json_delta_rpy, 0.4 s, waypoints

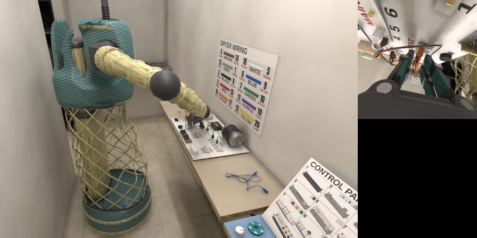R 572 -92 913, -19 75 -64, -97 -25 -1, 26. Base. Camera 442 -1426 1589, 3 89 -45, 100 -2 3

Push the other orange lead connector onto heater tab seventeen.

{"arm": {"position": {"x": -11.8, "y": 25.3, "z": 58.5}, "rotation": {"roll": -10.6, "pitch": -2.7, "yaw": 21.6}}}
